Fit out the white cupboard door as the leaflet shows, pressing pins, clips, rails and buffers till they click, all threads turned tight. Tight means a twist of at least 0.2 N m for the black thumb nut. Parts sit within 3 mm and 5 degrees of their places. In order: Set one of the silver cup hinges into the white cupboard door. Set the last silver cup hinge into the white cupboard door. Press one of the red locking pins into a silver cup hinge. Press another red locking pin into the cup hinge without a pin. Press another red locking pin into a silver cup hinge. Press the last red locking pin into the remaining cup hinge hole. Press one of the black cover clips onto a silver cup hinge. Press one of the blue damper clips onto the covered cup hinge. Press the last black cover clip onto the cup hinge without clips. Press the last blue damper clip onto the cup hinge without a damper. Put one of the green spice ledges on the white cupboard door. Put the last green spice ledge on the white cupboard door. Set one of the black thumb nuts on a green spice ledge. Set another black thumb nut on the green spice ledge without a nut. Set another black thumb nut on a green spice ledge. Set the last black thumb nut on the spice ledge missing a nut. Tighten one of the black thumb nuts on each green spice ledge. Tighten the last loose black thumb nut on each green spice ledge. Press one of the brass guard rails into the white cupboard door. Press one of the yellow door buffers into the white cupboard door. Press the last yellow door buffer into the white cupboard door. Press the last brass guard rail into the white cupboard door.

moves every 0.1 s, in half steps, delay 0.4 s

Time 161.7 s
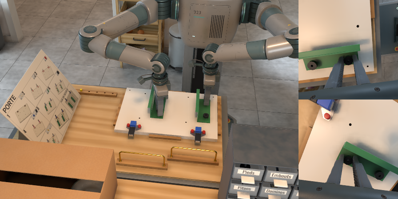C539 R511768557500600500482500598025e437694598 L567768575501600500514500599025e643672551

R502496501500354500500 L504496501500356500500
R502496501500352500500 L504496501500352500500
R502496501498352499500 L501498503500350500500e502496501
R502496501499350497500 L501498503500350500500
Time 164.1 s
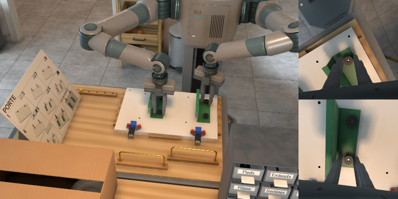C539 R511768557500600500600500502031e438691598 L567767575500600501595500470030e641665552

R501498503500512500500 L502498501500512500500e500500500
R501498503500576500500 L501498503500576500500
R501498503500622500500 L501498503500622500500e503504499
R501498503500642500500e503502497 L501498503499642502500e503508499
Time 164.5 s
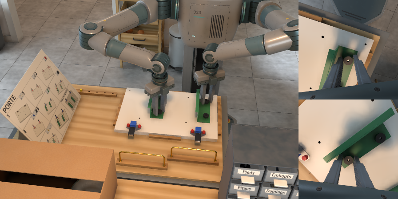C539 R511768557500600500572500569030e438690598 L567767575500600500590500543030e640664552

R501498503499648502500 L501498503499648502500
R501498503500648500500 L501498503499648502500
R501498503500648500500 L501498503501648503500e511510498
R499498502502650501500e501504496 L501498503501650503500
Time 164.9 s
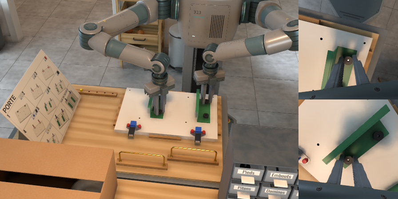C539 R511768557500600500593500536023e437691598 L567767575500600500600500505024e640665552

R499498502502650501500 L501498503501650503500
R499498502502650501500 L501498503501650503500
R499498502499650502500e501504496 L501498503502648501500
R499498502501650503500 L501498503502648501500
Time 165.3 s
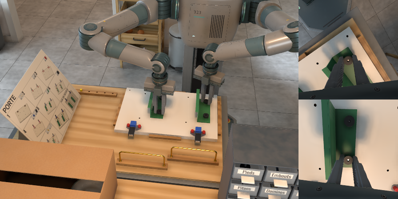C539 R512768557500600500589500455023e437691598 L567768575500600500570500429024e641666552

R499498502501650503500e503500497 L501498503502650501500e507512498
R499498502502648501500 L501498503502650501500
R499498502502648501500 L501498503502650501500e503508499
R501498503502650501500 L501498503502650501500
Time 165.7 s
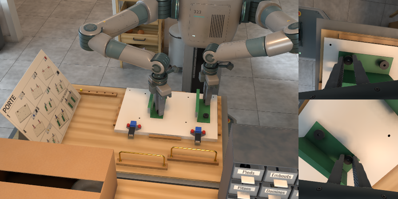C539 R512768557501600500525500403023e437692598 L567768575500600500493500400024e641667551

R501498503502650501500e503502499 L501498503502650501500e503506499
R501498503502650501500 L503498503500650500500
R501498503502650501500 L503498503500648500500
R501498503502650501500 L503498503500648500500e505506498
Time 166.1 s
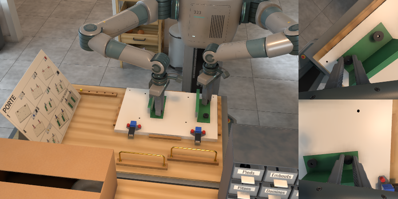C539 R512768557501600500444501417023e437692598 L567768575500600500420500440024e642669551

R501498503502650501500 L503498503500650500500
R501498503500648500500e501500498 L503498503500650500500e505504498
R501498503500648500500 L503498503502650501500
R501498503500650500500 L503498503502650501500e503506499
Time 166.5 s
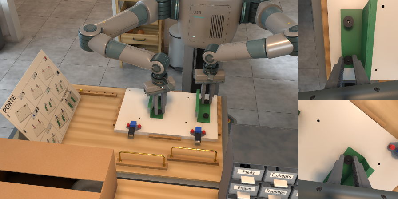C539 R511768557501600500401501488023e437693598 L567768575500600501402500520024e642670551

R501498503500650500500 L503498503502650501500
R501496503500620500500 L501498503499620502500
R501496503500574500500 L501498503499574502500
hold
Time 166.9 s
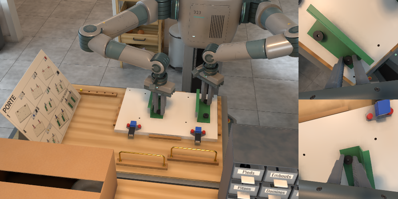C539 R511768557501600500425501566023e437693599 L567768575501600501450500587024e642671551

hold
hold
hold
hold
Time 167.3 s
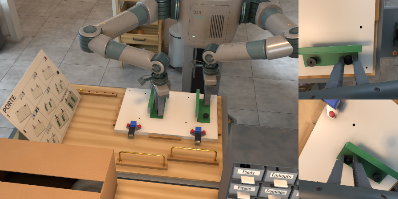C539 R511768557500600500477500597023e437694599 L567768575500600500510500600023e643671551

hold
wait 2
R501494503500454500510 L501496503500454500510e497496501
R501494503500406500507e503492497 L501496503500406500507
R501496503500368500500 L501498503500368500500
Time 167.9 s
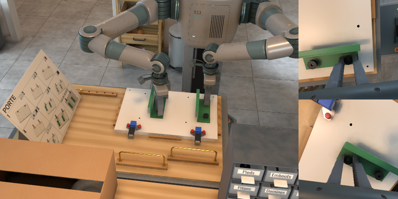C539 R511768557500600500480501598023e437694599 L567768575500600500512500599023e643671551

R501498503500356500500 L504500501502356501500e504498501
R502498501500352500500 L502498501502352501500
R502498501500352500500 L502498501500352500500
R501500503500350500500e503498499 L501498503501350498500e500494500
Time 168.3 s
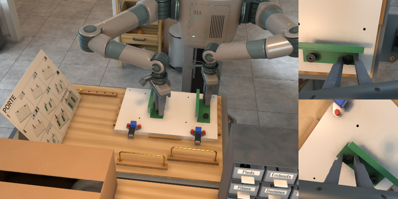C539 R511767558500600500443500582030e437693599 L567767575500600500473500596030e642671551

R501498503500350500500 L501500503501350498500
R501498503498350499500 L501498503500350500500
R502498501500352500500 L501498503500352500500e502498501
R502498501500352500500 L501498503500352500500
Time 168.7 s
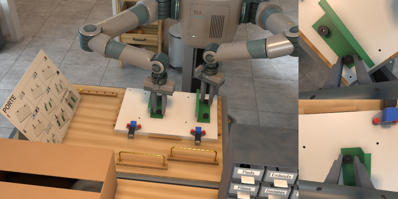C539 R511767558500600500401500513030e437693598 L567767575500600501410500544030e642670551

R502498501500350500500e503494497 L502498501500350500500e499492502
R501498503501350498500 L502498501500350500500
R501498503501350498500 L502498501500350500500
R501498503500352500500 L501498503500352500500e497496501
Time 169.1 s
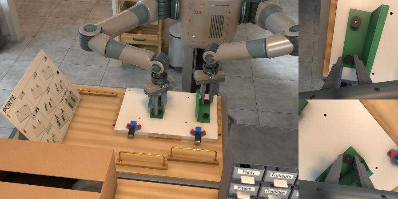C539 R511767558500600500425500434030e437692598 L567767575500600501408500461030e642669551

R502498501500352500500 L501500503501352498500
R502498501500350500500e504496495 L501500503501352498500
R501498503500350500500 L502500501501350498500
R501498503500350500500 L502498501498350499500e495490502
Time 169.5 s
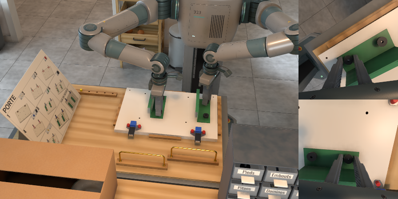C539 R511767558500600501500501400030e437692598 L567767575499600501468500405030e642668551

R501498503498352499500 L502498501498350499500
R502496501498352499500e500494500 L503498503498350499500
R502496501500352500500 L501498503500350500500e499490502
R502496501500350500500 L502498501500352500500
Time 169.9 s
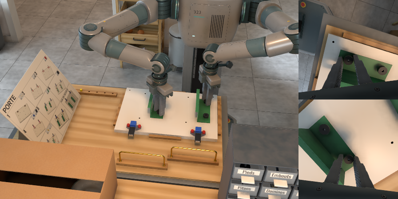C539 R511767558500600501575501434030e438691598 L567768575500600501550501413030e642667551

R502498501500350500500 L502498501500352500500
R501500503500354500500 L502500501501354498500e496494501
R501500503500388500500 L501498503501388498500
R501498503500438500470 L501498503500438500470
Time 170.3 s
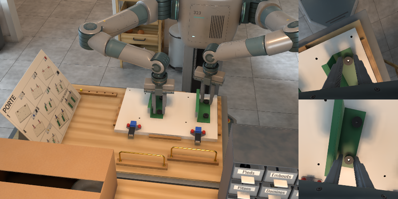C539 R511767557500600500599500512030e437690598 L567767575500600500598500480030e641665552

R501498503500512500500 L501498503500512500500
R502498501499576502500e503498499 L503498503500576500500
R502498501499622502500 L503498503500622500500
R502498501499642502500 L503498503499642502500
